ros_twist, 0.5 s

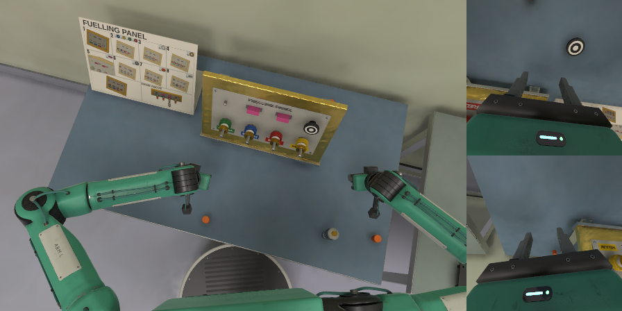R 447 -442 148, 32 -1 -95, 0 100 -1, 51. L 494 97 136, 24 -8 -97, 33 94 0, 66. Base. Camera 239 -5 1324, 26 -2 -97, -8 -100 0

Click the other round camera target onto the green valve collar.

right_twist: {linear: {x: 0.000, y: 0.001, z: 0.000}, angular: {x: 0.00, y: 0.00, z: 0.00}}
right_gripper: {position: 0.051}
left_twist: {linear: {x: -0.023, y: 0.150, z: -0.113}, angular: {x: 0.15, y: 0.42, z: 0.01}}
left_gripper: {position: 0.066}
cmd_vel: {linear: {x: 0.000, y: 0.000}, angular: {z: 0.000}}
